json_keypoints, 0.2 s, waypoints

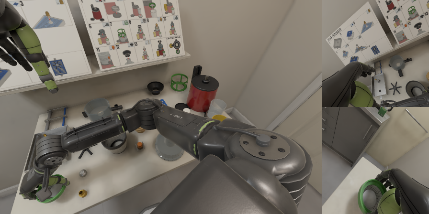R 423 173 68, 0 0 -100, 30 95 0, 82, tips 15 -1 124, 21 95 125, 4 96 125, -13 91 122, -27 91 109. L 426 -22 455, 0 0 -100, -100 0 0, 96, tips 15 12 123, 21 -106 124, 4 -106 125, -13 -107 122, -28 -104 102. Base. Head -40 46. Camera 85 -51 605, 53 -45 -72, -64 -77 0
{"right": {"points": [422.1, 173.1, 188.2, 407.2, 124.1, 68.3, 438.0, 221.4, 68.1], "thumb": [15.3, -1.4, 124.4], "index": [21.0, 95.2, 125.4], "middle": [3.8, 96.1, 125.0], "ring": [-12.9, 90.7, 121.5], "little": [-27.5, 90.8, 108.6]}, "left": {"points": [426.6, -22.2, 574.8, 368.3, -22.3, 454.9, 484.3, -22.2, 454.6], "thumb": [15.0, 12.0, 123.1], "index": [21.1, -105.7, 124.2], "middle": [4.0, -106.2, 125.3], "ring": [-12.5, -106.9, 121.5], "little": [-28.1, -104.4, 102.2]}, "base": [0.0, 0.0, 0.000], "head": [-0.698, 0.798]}

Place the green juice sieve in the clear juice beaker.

{"right": {"points": [420.4, 164.3, 192.1, 407.7, 122.3, 72.2, 434.1, 205.6, 72.0], "thumb": [15.4, 11.4, 125.3], "index": [21.2, 88.0, 126.1], "middle": [4.6, 90.7, 125.0], "ring": [-12.0, 88.4, 121.6]}, "left": {"points": [426.7, -21.8, 574.7, 368.4, -22.0, 454.9, 484.4, -21.8, 454.6]}, "base": [0.1, -0.1, 0.000]}
